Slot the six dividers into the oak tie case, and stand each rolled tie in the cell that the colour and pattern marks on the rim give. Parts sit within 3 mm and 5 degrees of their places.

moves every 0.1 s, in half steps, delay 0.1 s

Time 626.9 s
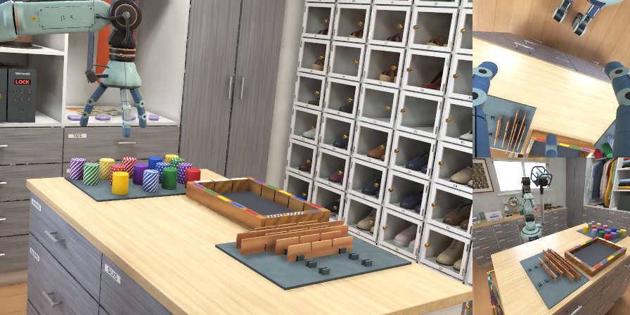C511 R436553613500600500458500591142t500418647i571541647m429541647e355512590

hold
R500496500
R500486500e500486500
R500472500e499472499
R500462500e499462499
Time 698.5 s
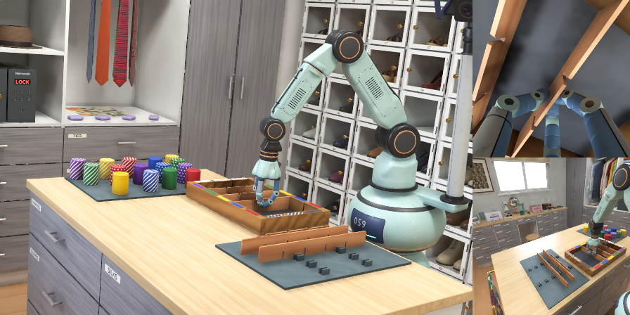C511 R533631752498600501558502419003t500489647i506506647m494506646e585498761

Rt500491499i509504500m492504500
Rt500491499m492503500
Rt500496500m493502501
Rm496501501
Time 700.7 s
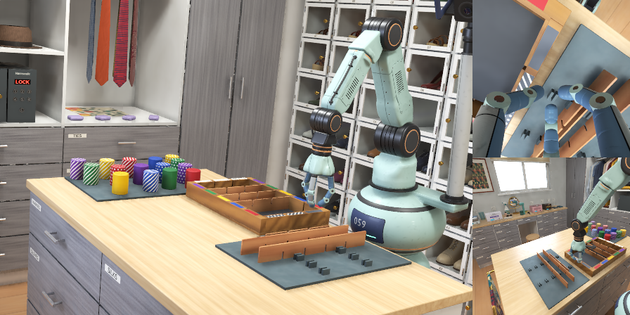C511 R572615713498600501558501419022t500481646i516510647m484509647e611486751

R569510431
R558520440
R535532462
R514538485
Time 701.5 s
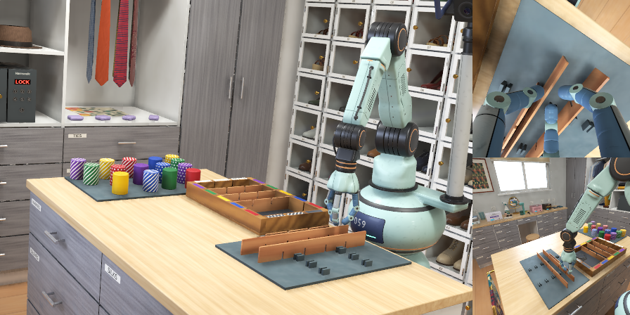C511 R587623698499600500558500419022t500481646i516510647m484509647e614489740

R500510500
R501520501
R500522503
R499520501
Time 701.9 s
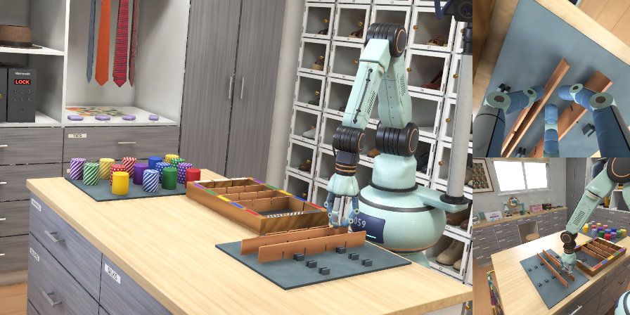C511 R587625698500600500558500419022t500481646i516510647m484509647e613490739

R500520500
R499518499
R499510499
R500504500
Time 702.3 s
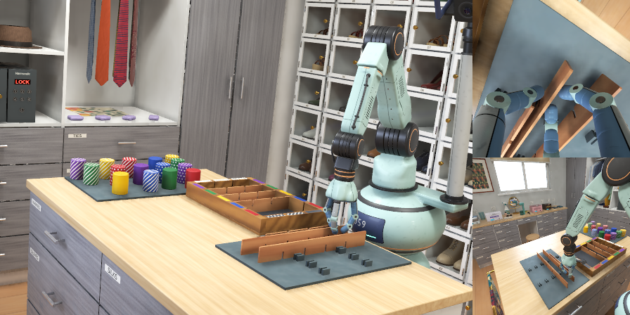C511 R587629698500600500558500419022t500481646i516510647m484509647e611492736

hold
Rt500505500i496497500m504497500
hold
Rt500505500i496497500m505497500
Rt500505500i495497500m505498500
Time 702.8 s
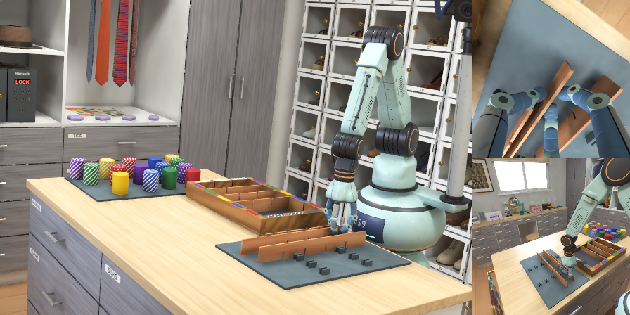C511 R587630698500600500558500419014t500485646i513508647m487507647e610493736

Rt500505500i495498500m505498500
Rt500505500i495498500m505497500
Rt500499500i499499500m505497500
Rt500501499i499498499m502498499
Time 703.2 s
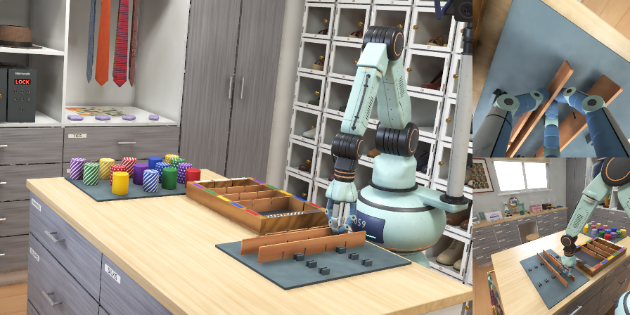C511 R587630698499600500558500419006t500489647i509506647m491506648e610493736

Rt500512494i486491491m513491491
Rt500523487i474485480m524485479
Rt500529481i468481471m531481470
hold
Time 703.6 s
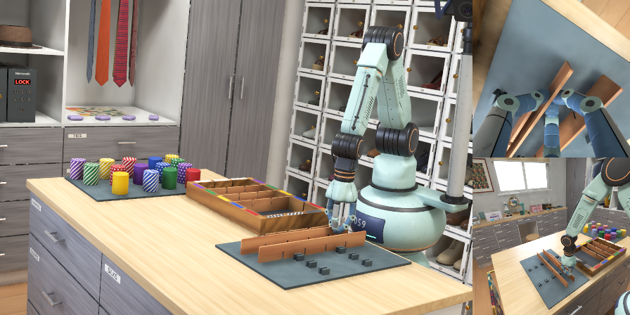C511 R587630698500600500558500419000t500490646i505504645m495504646e610493736

hold
hold
R500490500
R500480500
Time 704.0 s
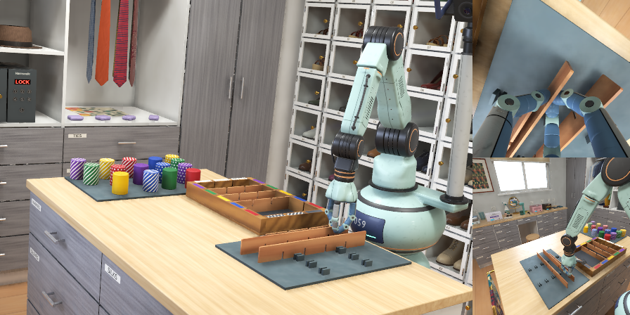C511 R587629698500600500558500419000t500491646i505505645m495504645e610493736

R500470500
R500460500
R500440500
R500424500
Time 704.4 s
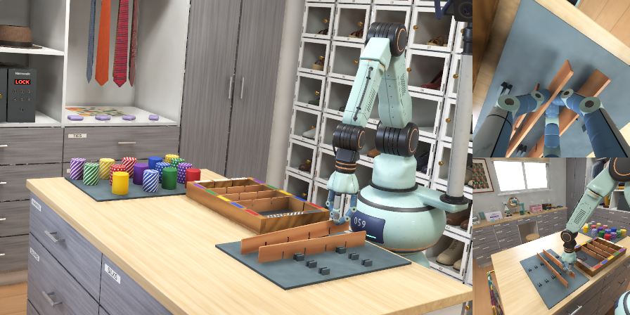C511 R587622698499600500558500419000t500491646i505505645m495504645e613489740

R500430500501500499500
R500448500
R500474500
hold
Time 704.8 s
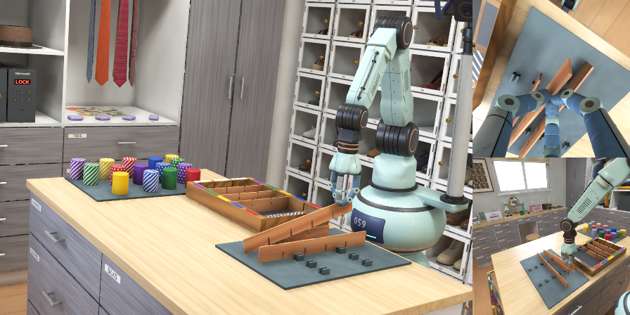C511 R587608698500600500558500419000t500491646i505504645m495504645e619484749

hold
hold
hold
R501504501497500506500
R504508501493500513500
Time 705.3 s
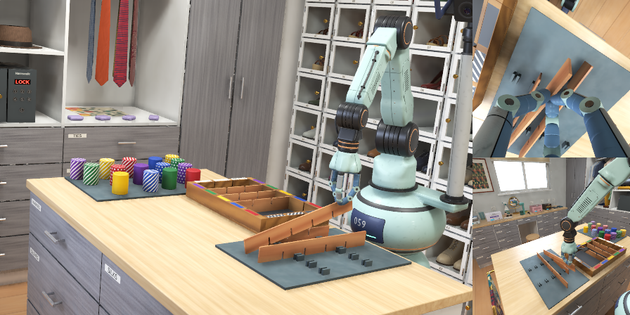C511 R587608698500600500558500419000t500491646i505504645m495504645e619484750

R507510504492500514500
R507510504492500514500
R504510504492500514500
R504508504492500514500
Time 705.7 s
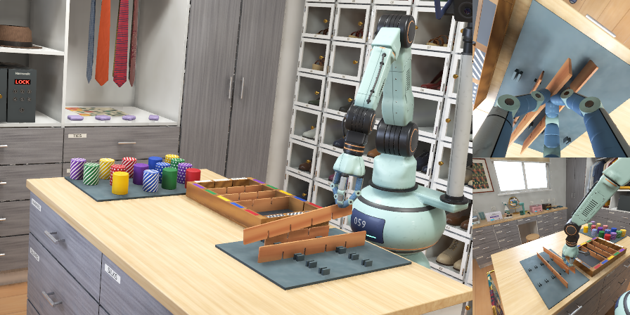C511 R588610699489599494558502419000t500491646i505504645m495504645e622482751

R506508503493500513500
R506508503493500510500
R504504501496498507500
hold
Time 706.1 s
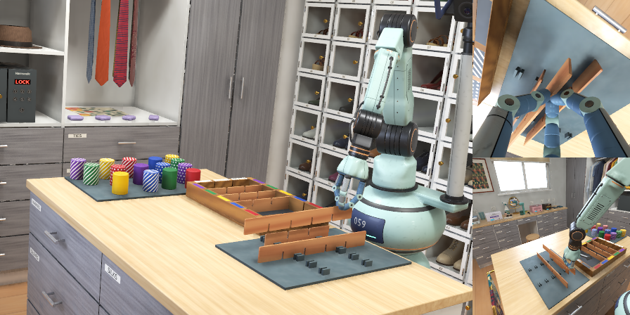C511 R589612699480598490558503419000t500491646i505504645m495504645e624482753

hold
hold
R484500526
R468500552
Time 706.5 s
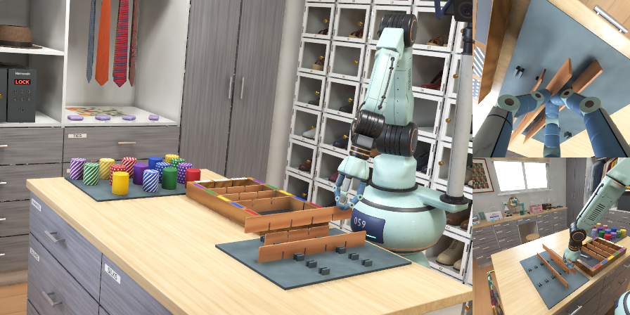C511 R589612700480597489559503419000t500491646i505504645m495504645e624482753

R456498571
R452502576
R467522554500500500500
R481540526
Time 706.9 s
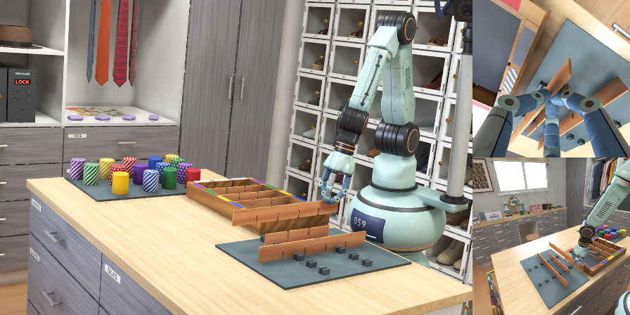C511 R579613715480597489559503419000t500491646i505504645m495504645e623480759

R492548509
R497542503
R500524500
hold
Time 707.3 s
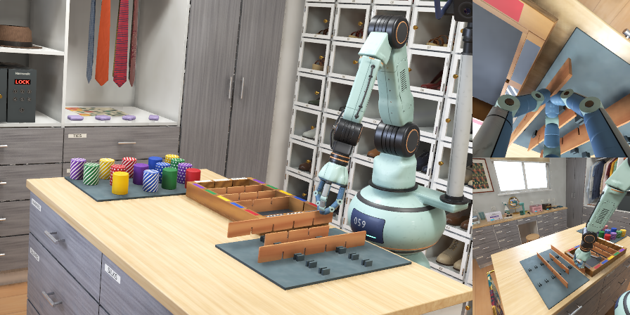C511 R578622717480597489559503419000t500491646i504504645m495504645e616483753

hold
hold
R499512501
R500526503499498501500
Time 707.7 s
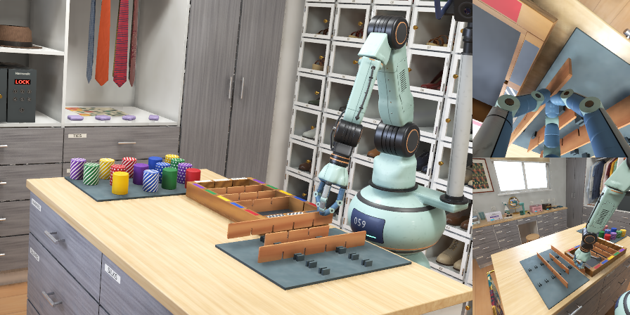C511 R578623716480597489559503419000t500491646i504504645m495504645e616484752

R501524501
R501516499
R500512500
R500510500
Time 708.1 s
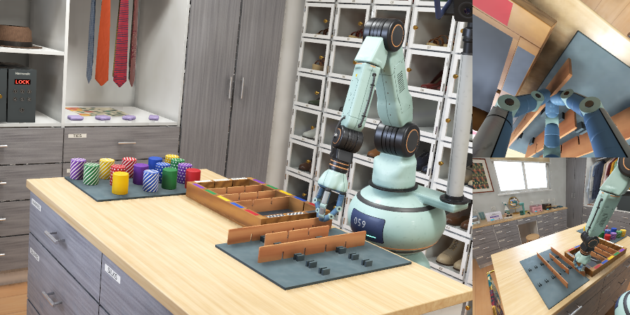C511 R578628717480597489559503420000t500491646i504504645m495504645e612486749

hold
Rt500521487i478485481m524485480
Rt500507497i492495495m509494495
Rt500499500i501500500m499500500
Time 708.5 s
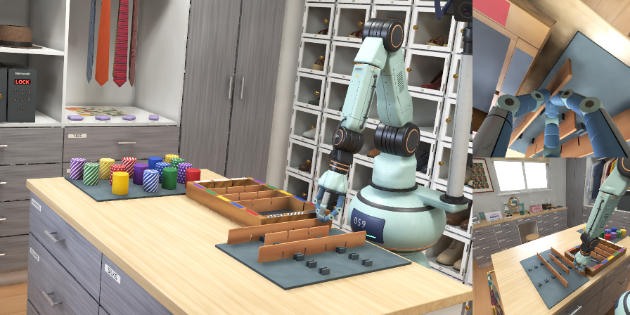C511 R578628717479597488559503420000t500491646i504505645m495504645e612487748

Rt500497500i503502500m498502500
R499504499t500496500i504502500m496502500
Rt500489499i510505500m490505500
Rt500489500i510504501
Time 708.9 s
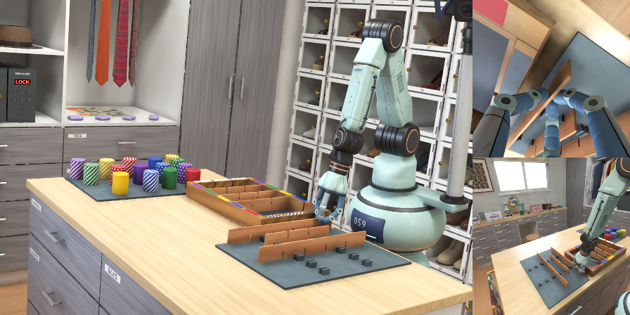C511 R578629717480597489559503420007t500486647i508507645m491506646e611487748

Rt500494500
hold
Rm498501500
Rt500501500i501500500
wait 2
